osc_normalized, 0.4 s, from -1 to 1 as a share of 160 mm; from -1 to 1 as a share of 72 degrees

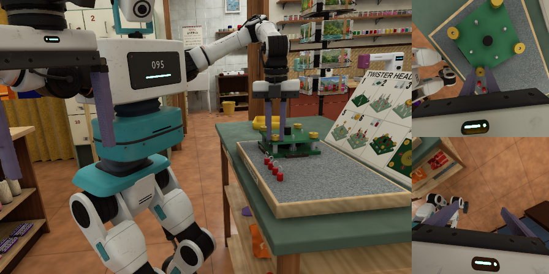R 330 -386 219, 0 0 -100, 0 -100 0, 128. L 428 188 100, 0 0 -100, 97 25 0, 25. Base. Camera 707 -564 333, -56 78 -28, 82 57 -6

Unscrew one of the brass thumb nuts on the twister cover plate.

[0.000, 0.000, 0.000, 0.000, 0.000, 0.000, -1.00, 0.000, 0.000, 0.000, 0.000, 0.000, 0.000, 0.41, 0.000, 0.000, 0.000]
